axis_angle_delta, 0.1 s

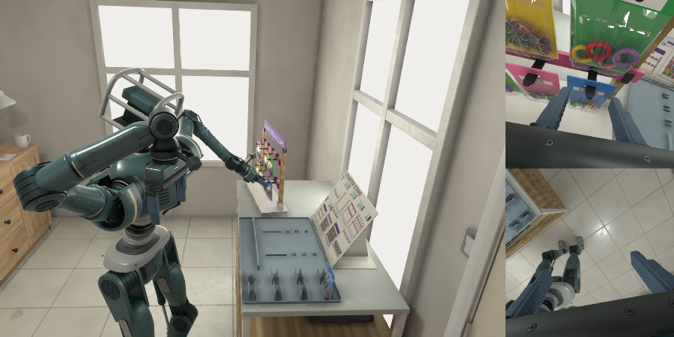R 333 -337 509, 1 0 -100, 0 -100 0, 110. L 297 627 156, 69 43 -58, 53 -85 0, 56. Base. Camera 753 -998 933, -28 88 -38, 95 32 3

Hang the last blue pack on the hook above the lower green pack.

right position: 0.0 0.0 0.0
left position: -1.3 -2.3 0.6; rotation: 0.04 -0.09 -1.00 0.5; gripper: 7.8
base: 0.0 0.0 0.0
